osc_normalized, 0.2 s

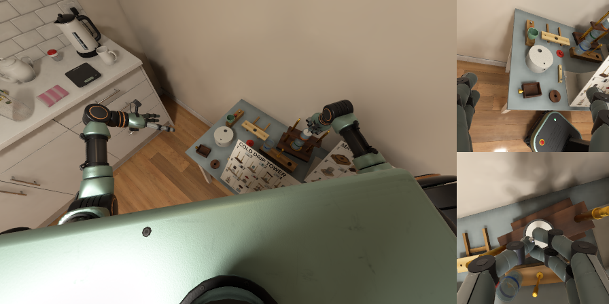R 487 -505 238, 31 -20 -93, -84 -51 -18, 0, tips 0 -6 145, 12 7 147, -12 2 145. L 575 216 315, 26 -70 -67, -75 -58 31, 126, tips 0 75 145, 12 -74 147, -12 -74 147. Base. Camera 114 -11 890, 42 -7 -90, -16 -99 0

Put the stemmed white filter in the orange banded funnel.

[0.002, 0.004, -0.028, 0.000, 0.000, 0.000, 1.00, 0.000, 0.000, 0.000, 0.000, 0.000, 0.000, 0.000, 0.000, 0.000, 0.000, 0.000, 0.000, 0.000, 0.000, 0.000, -1.00, 0.000, 0.000, 0.000, 0.000, 0.000, 0.000, 0.000, 0.000, 0.000, 0.000, 0.000, 0.000]
